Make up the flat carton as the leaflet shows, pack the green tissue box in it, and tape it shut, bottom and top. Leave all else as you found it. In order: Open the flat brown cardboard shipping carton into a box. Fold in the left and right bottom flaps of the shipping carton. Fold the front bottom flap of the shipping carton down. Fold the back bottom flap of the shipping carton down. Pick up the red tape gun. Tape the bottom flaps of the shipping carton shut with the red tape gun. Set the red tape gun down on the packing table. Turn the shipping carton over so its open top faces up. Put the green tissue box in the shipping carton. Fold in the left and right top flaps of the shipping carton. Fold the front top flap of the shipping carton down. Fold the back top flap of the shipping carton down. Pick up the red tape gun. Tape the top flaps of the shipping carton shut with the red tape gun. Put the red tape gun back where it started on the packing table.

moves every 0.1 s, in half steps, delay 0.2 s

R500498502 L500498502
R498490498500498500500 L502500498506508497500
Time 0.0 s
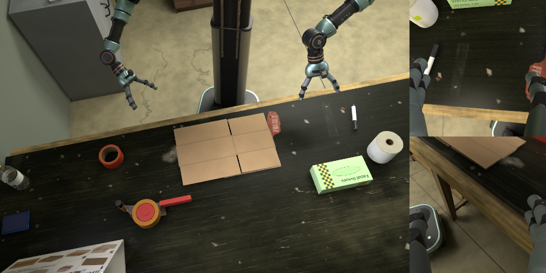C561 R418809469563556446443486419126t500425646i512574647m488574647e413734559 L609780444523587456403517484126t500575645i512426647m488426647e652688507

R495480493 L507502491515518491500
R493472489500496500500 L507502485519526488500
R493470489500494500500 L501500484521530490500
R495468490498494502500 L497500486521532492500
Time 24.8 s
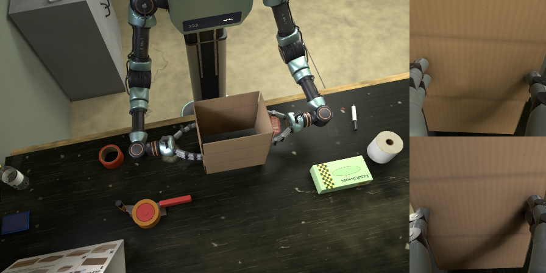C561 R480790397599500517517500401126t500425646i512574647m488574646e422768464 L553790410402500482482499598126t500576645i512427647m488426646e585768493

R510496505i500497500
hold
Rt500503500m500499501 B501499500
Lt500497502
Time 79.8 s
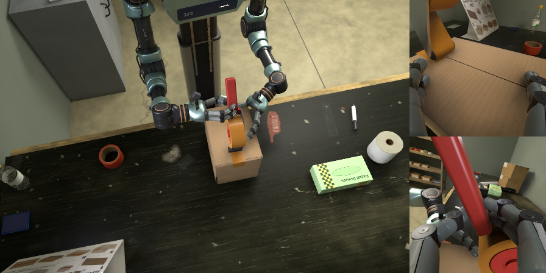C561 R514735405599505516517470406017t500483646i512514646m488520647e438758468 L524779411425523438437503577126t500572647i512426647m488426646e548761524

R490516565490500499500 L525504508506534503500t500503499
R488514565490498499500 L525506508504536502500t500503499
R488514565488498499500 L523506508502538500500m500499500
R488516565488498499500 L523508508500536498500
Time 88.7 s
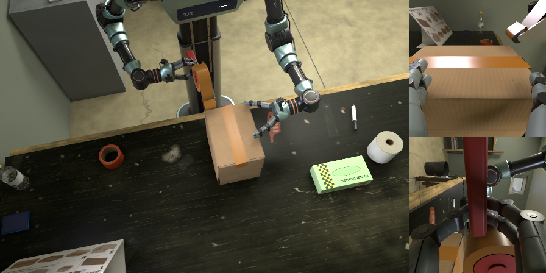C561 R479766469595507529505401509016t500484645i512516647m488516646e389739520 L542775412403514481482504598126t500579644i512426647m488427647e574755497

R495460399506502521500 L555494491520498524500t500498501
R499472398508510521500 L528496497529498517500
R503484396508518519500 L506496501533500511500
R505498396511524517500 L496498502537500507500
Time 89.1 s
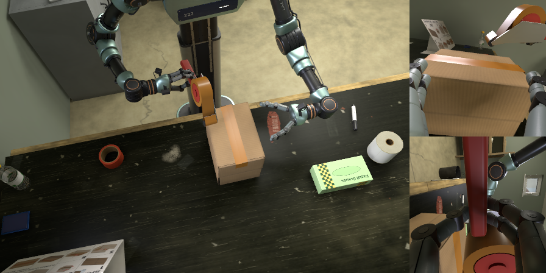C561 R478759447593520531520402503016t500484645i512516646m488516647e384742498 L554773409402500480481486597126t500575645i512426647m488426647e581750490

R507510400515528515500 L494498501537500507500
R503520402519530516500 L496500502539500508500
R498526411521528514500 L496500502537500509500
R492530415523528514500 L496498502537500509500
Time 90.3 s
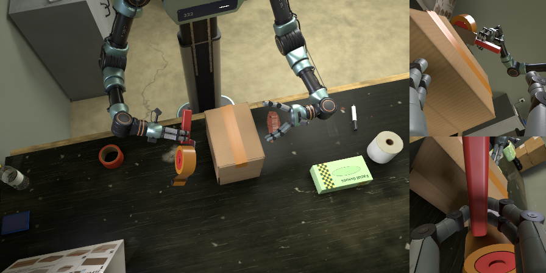C561 R468773392589545501537429440016t500484645i512517647m488516647e399749469 L552773408402500480489416553126t500575645i512426647m488426647e579750490

R457506448527520512500 L500498502537500507500
R454502450529522511500 L502498504537500507500
R454500452529522511500 L502496504537500507500
R452498455527522510500 L500498504537500507500
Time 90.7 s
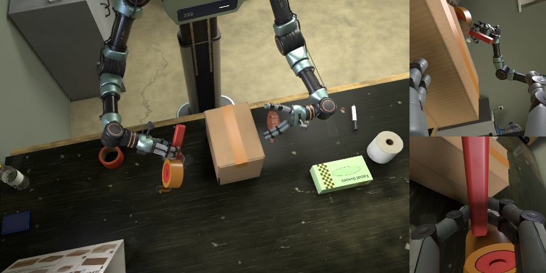C561 R459776379585552498530448420016t500484645i512517647m488517647e400745460 L552773408402500480495404527126t500575645i512426647m488426647e579750490

R450494457529522509500i500479491 L500498504539500510500
R451492463529522509500 L500498504537500509500
R453490468529522509500 L500496502537500507500
R454490472528522507500 L502496502537500507500
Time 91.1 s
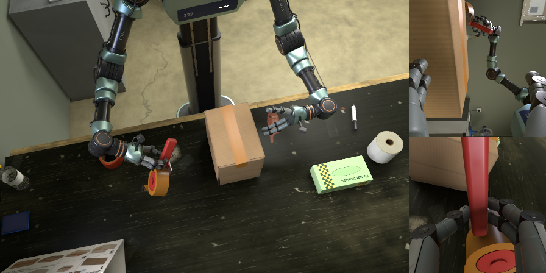C561 R448776370582558498519470407016t500484645i512517647m488517647e400740451 L552773408402500480500400499126t500575645i512426647m488426647e579750490

R454490474528522507500 L502498504537500507500
R462500478525520508500 L502498504537500509500
R477512484519516510500 L500498504537500509500
R495530490513512513500t500527486m500475488 L500498502537500507500
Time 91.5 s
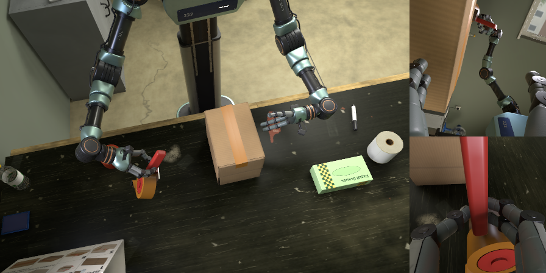C561 R439775364579562498505491401016t500484645i512517647m488517647e400735445 L552773408402500480506404472126t500575645i512426647m488426647e580750490

R512544495504506518500 L502498504537500507500
R526552502500502524500 L502498504537500507500
R534550503499502528500 L502498504537500507500
R540548504499500532500 L502498504537500507500
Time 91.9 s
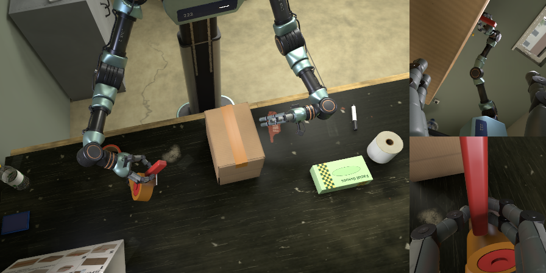C561 R440785362571571498500498400016t500484645i512517647m488517648e405737443 L552773408402500480510417446126t500575645i512426647m488426647e580750490

R544548504499500538500 L502498504537498509500
R544546504498500540500 L500498502537498509500
R542548504498500540500 L500498502537500507500
R536550503498500540500 L500496502537502507500
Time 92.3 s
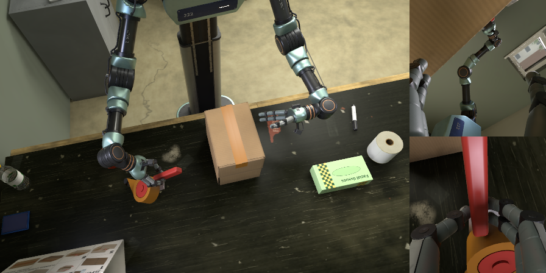C561 R448796362551586499500498400016t500485645i512517647m488517647e416742443 L552773408402500480516436425126t500575645i512426647m488426647e579751491

R530554503498500540500 L500496502537500507500
R526556502496500540500 L500498504537500509500
R522558502497500538500 L500498504537500509500
R518560504498502540500 L500498504537500507500
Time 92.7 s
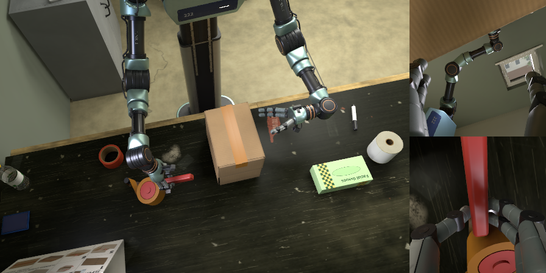C561 R454809362524597499501498400016t500485645i512517647m488517647e431744442 L552773408402500480518460410126t500575645i512426647m488426647e580751490

R516560501498502540500 L500498502537500507500
R512546503497500530500 L500498502530500507500
R504522502499498516500
R498504504
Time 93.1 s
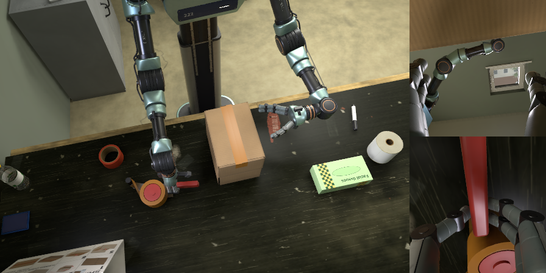C561 R457822362498600499501499400016t500484645i512517647m488517647e444741439 L553773408402500480519486403126t500575645i512426647m488426647e580750490

hold
hold
hold
hold
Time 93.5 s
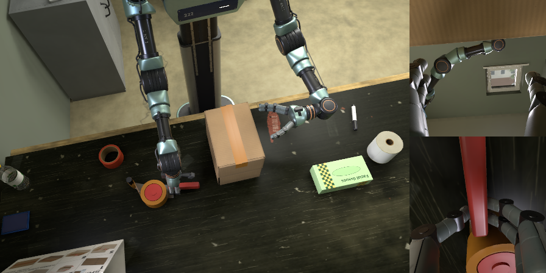C561 R457822362495600498501498400016t500484645i512517647m488517647e445741439 L552773408402500480519487403126t500575645i512426647m488426647e580750490

L498498502
hold
hold
hold
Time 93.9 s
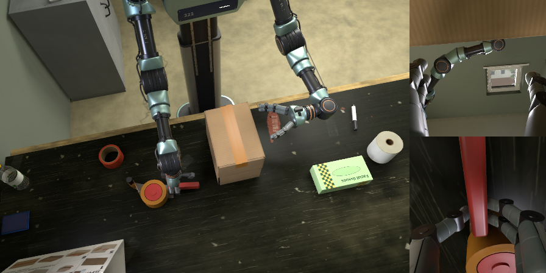C561 R457822362495600498501498400016t500484645i512517647m488517647e445741439 L552773408402500480519487403126t500575645i512426647m488426647e579750490

R500498502502500500500t500514494i500489496m500487495
Rt500501500i500499500m500499500
Rt500499500i500502500m500501500
Rt500498500i500503500m500503500
Rt500497499i500504500m500504500
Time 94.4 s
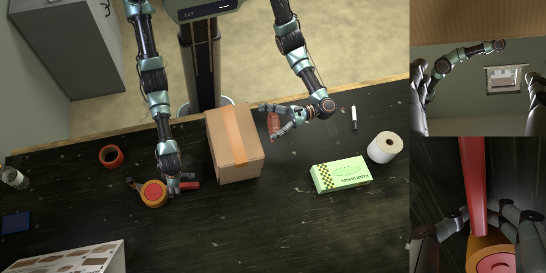C561 R457822362495600499501499400019t500482646i512518647m488518647e445741438 L552773408402500480519487403126t500575645i512426647m488426647e579750490

Rt500493500i500507500m500508500
Rt500484500i500515500m500515500
Rt500478500i500521500m500521499
Rt500474500i500526500m500525500
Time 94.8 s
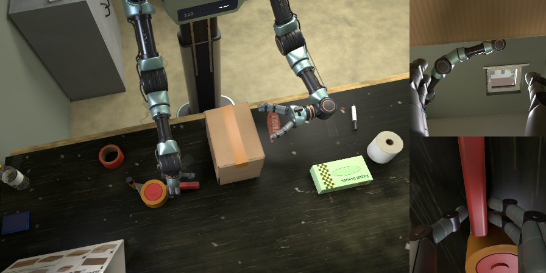C561 R457822362495600499501499400034t500474646i512525647m488526647e445741438 L552773408402500480519487403126t500575645i512426647m488426647e579750490

Rt500473500i500527500m500526500
Rt500475500i500525500m500525500
Rt500475500i500526499m500526499
hold
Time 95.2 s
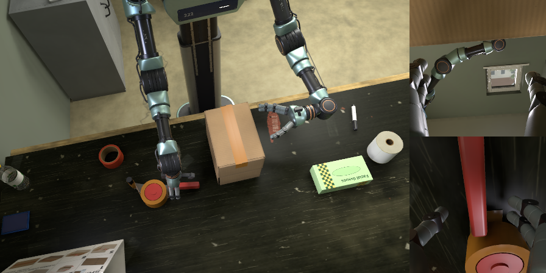C561 R457822362495600499501499400097t500442646i512556648m488556648e445741438 L552773408402500480519487403126t500575645i512426647m488426647e579750490

hold
Rt500496499
Rt500499499
hold
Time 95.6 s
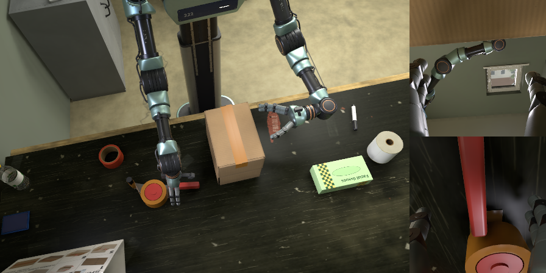C561 R457822362495600499501499400126t500425646i512574647m488574647e445741438 L552773408402500480519487403126t500575645i512426647m488426647e579750490

hold
R498480502
R498448504
R498424504 L498496502
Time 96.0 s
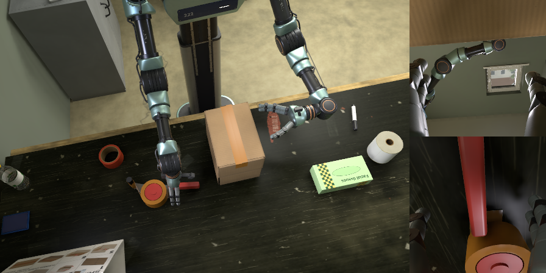C561 R457821362495600499501499400126t500425645i512574647m488575647e445741438 L552773408402500480519487403126t500575645i512426647m488426647e579750490

R500414504
R499432508504508498500
R500466518511520493500
R502490524515530489500
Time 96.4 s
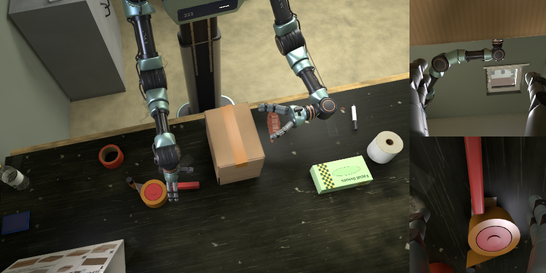C561 R457806363496600499499499400126t500425645i512574647m488575647e443744441 L552773408402500480519487403126t500575645i512426647m488426647e579750490

R503496528515534487500
R505494529515534487500
R505494529517534487500
R507492529519534488500
